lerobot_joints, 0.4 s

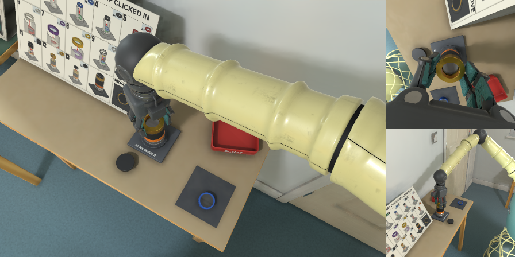R joints 127 16 58 100 -57 -68 20, 696 64 851, 0 -1 -100, 73 -69 1, 55. Torso joints 413. Camera 429 -64 1460, 41 4 -91, 26 -96 8
{"j1.pos": 126.6, "j2.pos": 16.0, "j3.pos": 57.7, "j4.pos": 100.0, "j5.pos": -56.6, "j6.pos": -67.9, "j7.pos": 20.5, "grip.pos": 49, "t1.pos": 412.9}

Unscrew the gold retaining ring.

{"j1.pos": 120.7, "j2.pos": 19.1, "j3.pos": 65.3, "j4.pos": 100.0, "j5.pos": -62.7, "j6.pos": -73.7, "j7.pos": -27.4, "grip.pos": 41, "t1.pos": 412.8}
